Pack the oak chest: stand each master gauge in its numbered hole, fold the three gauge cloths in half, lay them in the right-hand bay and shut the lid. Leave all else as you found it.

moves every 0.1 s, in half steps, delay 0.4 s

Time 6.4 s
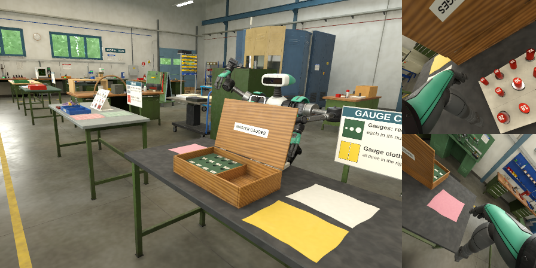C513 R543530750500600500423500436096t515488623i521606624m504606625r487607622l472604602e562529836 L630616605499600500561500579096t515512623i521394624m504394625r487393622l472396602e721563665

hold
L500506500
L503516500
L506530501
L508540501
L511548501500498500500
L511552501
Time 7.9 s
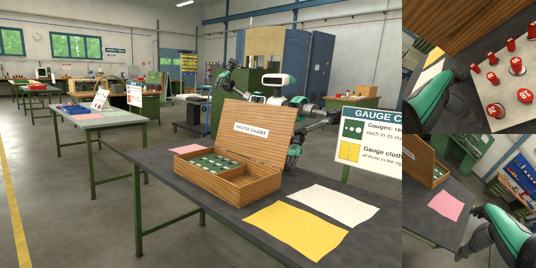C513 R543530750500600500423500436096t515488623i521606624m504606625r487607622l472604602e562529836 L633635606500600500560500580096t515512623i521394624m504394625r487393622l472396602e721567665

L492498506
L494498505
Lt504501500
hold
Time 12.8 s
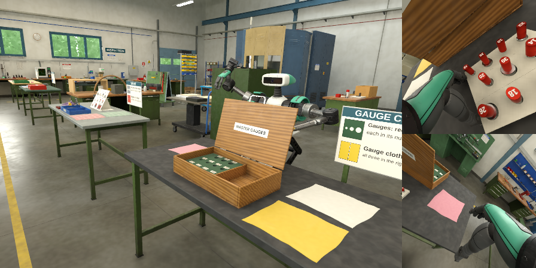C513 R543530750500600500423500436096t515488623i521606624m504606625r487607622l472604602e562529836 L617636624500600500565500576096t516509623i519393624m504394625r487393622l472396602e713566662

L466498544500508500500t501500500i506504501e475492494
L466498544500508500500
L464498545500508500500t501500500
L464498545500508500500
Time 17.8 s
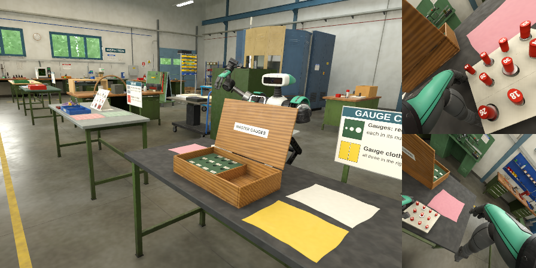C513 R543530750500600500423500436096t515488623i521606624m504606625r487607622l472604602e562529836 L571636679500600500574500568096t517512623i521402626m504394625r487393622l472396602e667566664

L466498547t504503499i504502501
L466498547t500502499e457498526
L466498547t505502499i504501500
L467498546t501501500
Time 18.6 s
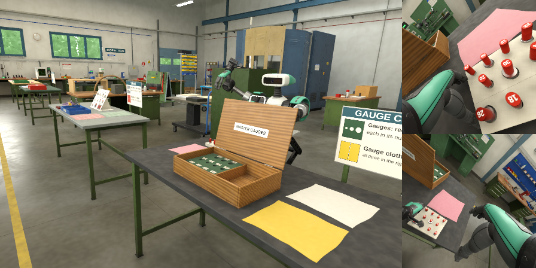C513 R543530750500600500423500436096t515488623i521606624m504606625r487607622l472604602e562529836 L559636694499600500574501568096t511513622i520402626m504394625r487393622l472396602e652567672

L494498512502502499500i503500500
Lt501499500i503499499
Lt505500500
Lt504500501i502499500
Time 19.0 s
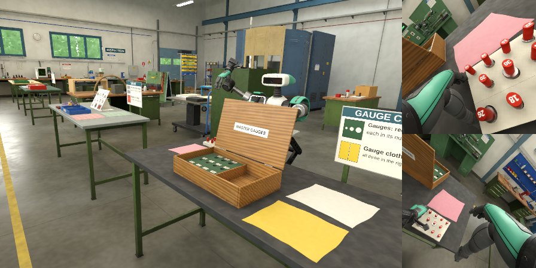C513 R543530750500600500423500436096t515488623i521606624m504606625r487607622l472604602e562529836 L555636699499600500574501567096t512513622i521403626m504394625r487393622l472396602e647568675

Lt505500501
L500498503i501500500
L503496498i501501500
L510490490t504501500i500503501
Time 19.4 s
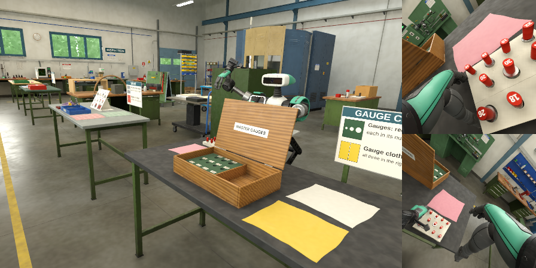C513 R543530750500600500423500436096t515488623i521606624m504606625r487607622l472604602e562529836 L554636700500600500574500567096t513512622i522402626m504394625r487393622l472396602e646568676

L517476479t504501499i500501500
L525460473t500501500i499494499
L528438474t498500500i499491498e531464478
L530422479i499493498e537454479
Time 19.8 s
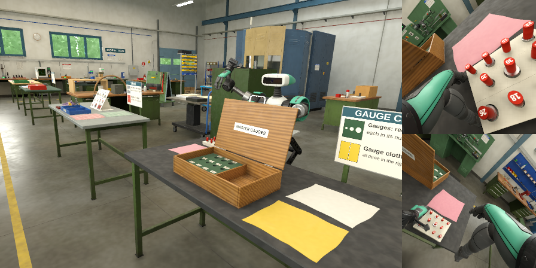C513 R543530750500600500423500436096t515488623i521606624m504606625r487607622l472604602e562529836 L555636700500600500575500567096t514512623i522402626m504394625r487393622l472396602e647568675

L531412481t498499500
L536410482
L546414482
L556418477500498500500
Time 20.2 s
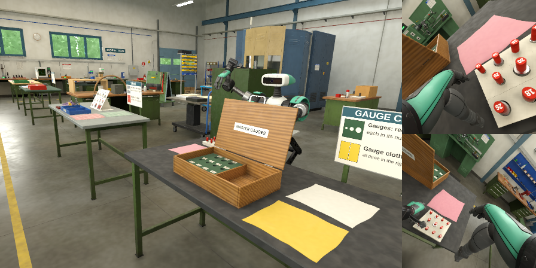C513 R543530750500600500423500436096t515488623i521606624m504606625r487607622l472604602e562529836 L559629695500600500575500567096t517513623i522397625m504394625r487393622l472396602e652564671

L563426474e562466479
L569430474
L572432475
L570432473500498497500
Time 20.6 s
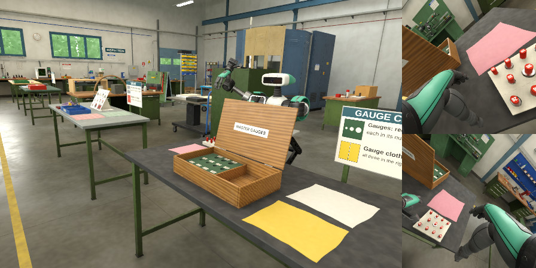C513 R543530750500600500423500436096t515488623i521606624m504606625r487607622l472604602e562529837 L566611692499600500575500567096t515512623i522394624m504394625r487393622l472396602e661556667

L570432473
L570432473500498500500
L570434473500498500500
L570434473e567488501
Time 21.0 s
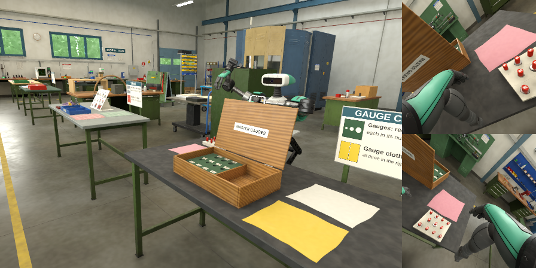C513 R543530750500600500423500436096t515488623i521606624m504606625r487607622l472604602e562529836 L580596686499600500574501567096t515512623i522394624m504394625r487393622l472396602e675551663

L569436474500498497500e562484505
L561442478
L545456483500498500500
L530476489
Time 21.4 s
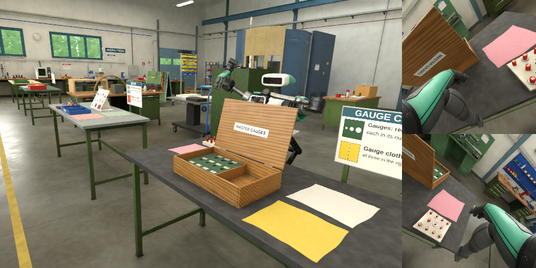C513 R543530750500600500423500436096t515488623i521606624m504606625r487607622l472604602e562529836 L594583681499600500573501568096t515512623i522394624m504394625r487393622l472396602e690548661

L512488496
L502496499
hold
hold
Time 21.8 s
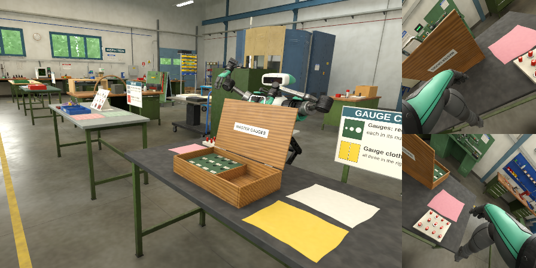C513 R543530750500600500423500436096t515488623i521606624m504606625r487607622l472604602e562529837 L606571676499600500572500569096t515512623i522394624m504394625r487393622l472396602e701547662

hold
hold
hold
B501498500
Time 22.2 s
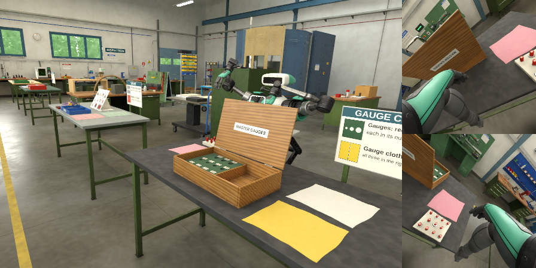C513 R543530750500600500423500436096t515488623i521606624m504606625r487607622l472604602e562529837 L608570676499600500572500570096t515512623i522394624m504394625r487393622l472396602e702547662

B501493500
B503487500
B504482500
L496498505 B505476500
B506471500
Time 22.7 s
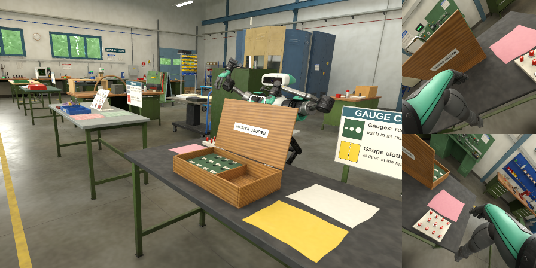C513 R543530750500600500423500436096t515488623i521606624m504606625r487607622l472604602e561529837 L608570676499600500572500570096t515512623i522394624m504394625r487393622l472396602e702547662

B507465500
B509461500
B509455500
B510451500
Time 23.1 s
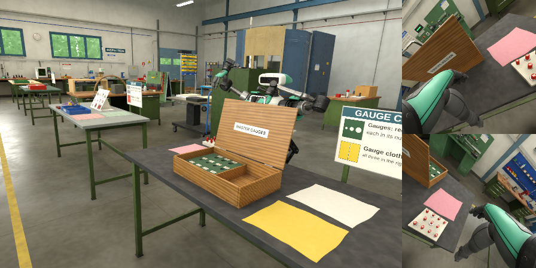C513 R536530755500600500423500436096t515488623i521606624m504606625r487607622l472604602e556529841 L601570681499600500572500570096t515512623i522394624m504394625r487393622l472396602e697547667

B511446500
B513443500
B513439500
B514435500
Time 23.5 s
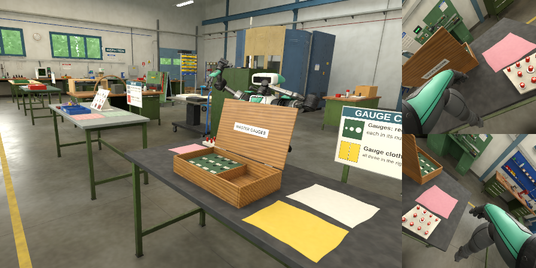C513 R523530766500600500423500436096t515488623i521606624m504606625r487607622l472604602e544529851 L588570692499600500572500570096t515512623i522394624m504394625r487393622l472396602e684547677

B514432500
B515429500
B515427500
B516425500
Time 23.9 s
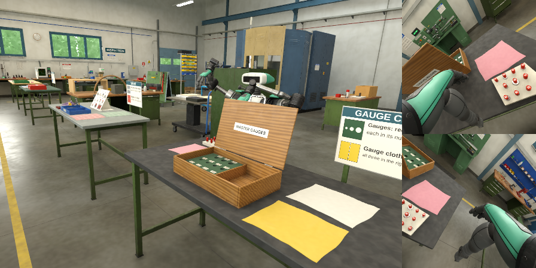C513 R504530781500600500423500436096t515488623i521606624m504606625r487607622l472604602e525529866 L569570707499600500572500570096t515512623i522394624m504394625r487393622l472396602e666547691

B516424500
B516423500
B516423500
B517422500
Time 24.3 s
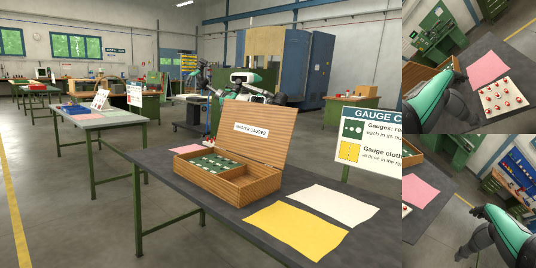C513 R481530800500600500423500436096t515488623i521606624m504606625r487607622l472604602e502529884 L546570726499600500572500570096t515512623i522394624m504394625r487393622l472396602e643547710

B517422500
B516423500
B516425500
B516426500
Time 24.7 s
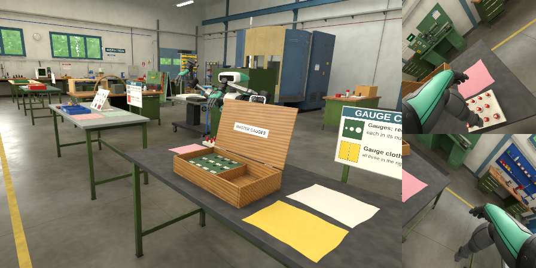C513 R456530820500600500423500436096t515488623i521606624m504606625r487607622l472604602e477529904 L521570746500600500572500570096t515512623i522394624m504394625r487393622l472396602e618547730

B515428500
B514430499
B514433499
B514436500
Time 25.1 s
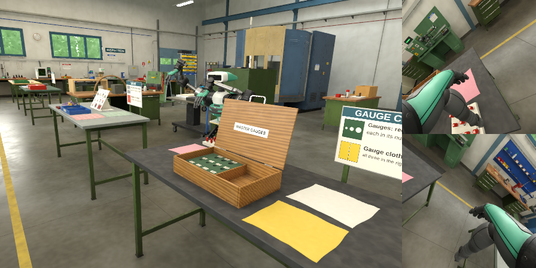C513 R431530840500600500423500436096t515488623i521606624m504606625r487607622l472604602e452529924 L495570766500600500572500570096t515512623i522394624m504394625r487393622l472396602e593547750

B513440500
B512444500
B511448500
B510452500
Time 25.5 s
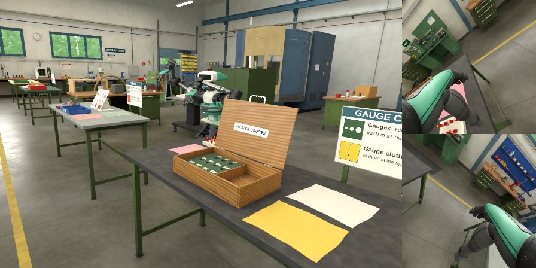C513 R408530859500600500423500437096t515488623i521606624m504606625r487607622l472604602e430529943 L473570784500600500572500569096t515512623i522394624m504394625r487393622l472396602e570547768

B509457500
B508462500
B507468500
B506473500
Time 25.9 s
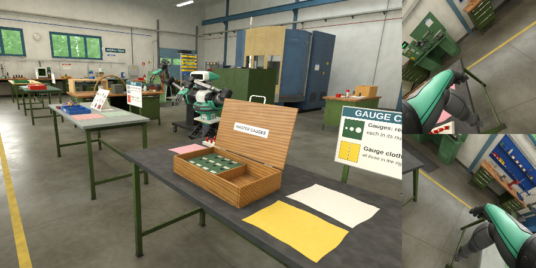C513 R390530873500600500423500437096t515488623i521606624m504606625r487607622l472604602e411529957 L455570798500600500572500570096t515512623i522394624m504394625r487393622l472396602e551547783

B505478500
B503483500
B502490500
B501496500
